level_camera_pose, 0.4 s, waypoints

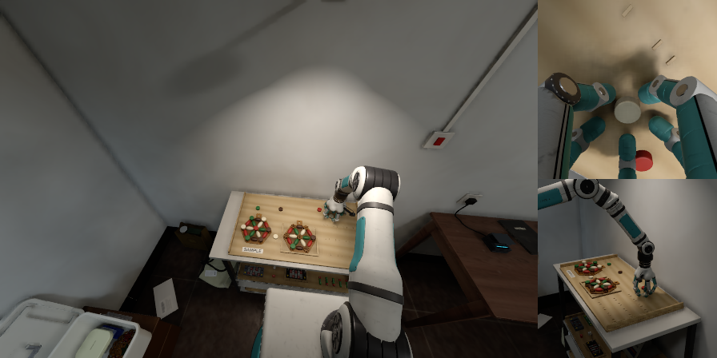R 378 917 604, 0 100 0, -96 0 27, 45, tips 0 -31 146, 29 -9 147, 18 24 147, -18 25 147, -29 -9 146. Base. Camera 954, 0 71 70, 100 0 0
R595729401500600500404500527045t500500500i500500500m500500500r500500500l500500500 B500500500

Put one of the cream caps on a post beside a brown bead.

R595731401500600500404500527021t500513501i489504500m493491500r507490500l511504500
